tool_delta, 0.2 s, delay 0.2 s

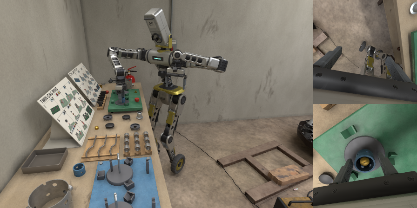R -256 503 1249, 0 100 0, 11 0 99, 63. L 129 366 1147, 0 100 0, -90 0 43, 110. Base. Camera 571, 0 40 92, 100 -1 0

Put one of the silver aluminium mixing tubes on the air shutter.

R500500490500500500500 L500500500 B500500500
